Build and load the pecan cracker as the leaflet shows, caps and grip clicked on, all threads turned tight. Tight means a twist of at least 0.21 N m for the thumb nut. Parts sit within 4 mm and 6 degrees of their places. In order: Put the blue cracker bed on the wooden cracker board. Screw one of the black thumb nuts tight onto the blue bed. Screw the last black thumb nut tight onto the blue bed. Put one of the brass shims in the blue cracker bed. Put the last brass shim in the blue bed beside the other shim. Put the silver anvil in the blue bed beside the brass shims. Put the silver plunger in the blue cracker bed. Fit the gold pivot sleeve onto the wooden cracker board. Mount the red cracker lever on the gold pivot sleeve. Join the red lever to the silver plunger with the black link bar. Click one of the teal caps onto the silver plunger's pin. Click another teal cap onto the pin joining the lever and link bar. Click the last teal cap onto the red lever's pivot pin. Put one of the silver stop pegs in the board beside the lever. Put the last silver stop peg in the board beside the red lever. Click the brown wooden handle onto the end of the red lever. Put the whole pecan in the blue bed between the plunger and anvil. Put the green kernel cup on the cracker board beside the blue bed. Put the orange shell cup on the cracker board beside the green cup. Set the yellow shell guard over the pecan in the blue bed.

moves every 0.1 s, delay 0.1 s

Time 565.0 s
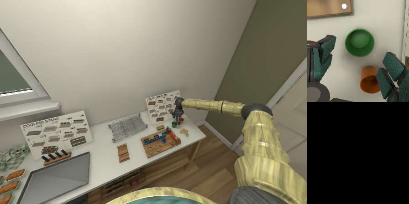C536 R555688432500600500496500600080e633588350

hold
R494506499500500500487
R489513499
R489518499
R493519499
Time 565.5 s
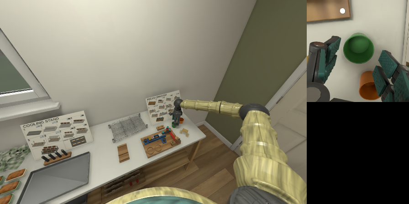C536 R552693432500600500496500600067e630590352

R497516498e495510502
R499512499
hold
R499501500
hold
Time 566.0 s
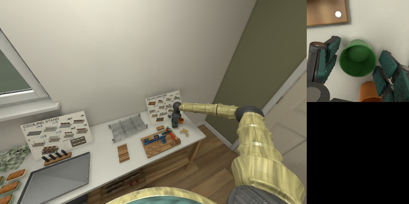C536 R551700432500600500496500600067e628594352

R500500499500501499484
hold
R499499500500500500500
R499499500
hold
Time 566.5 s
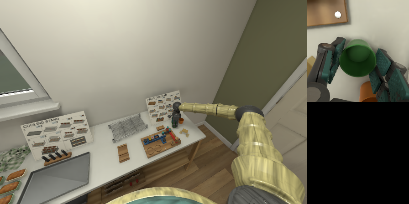C536 R551700432500600500496500600053e628594353

hold
R500489499
R499477499
R496464496500501500500
R491457489
R482458481500502500500e509488494
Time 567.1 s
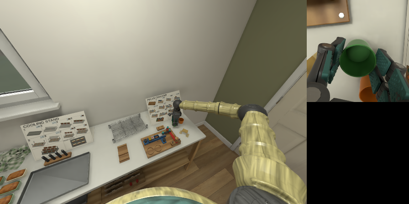C536 R550688431500600500497500600053e632588351

R474465472500502500500
R468477464500502500500
R465486460499502500500
R463494458499502500500
R462499458499502500500e493503506
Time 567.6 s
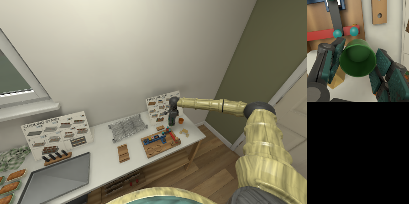C536 R535675413500600501501499600053e633585350

R462502458499502500500e490506508
R463502458499502500500e488507509
R463501459
R463501458499501500500
R463501458500502500500
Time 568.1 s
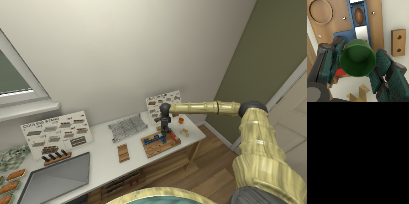C536 R515675390500600500504500600053e625587356

R463503459500502500500e478509514
R464507459499502500500e477513514
R465512460499502500500e473514515
R469521465e474518513
R475528472500501501500
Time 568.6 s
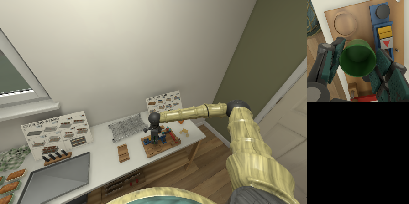C536 R498678370501600500508500600053e614592362

R486528483500502501500
R494521493
R499511498
R499503499
hold
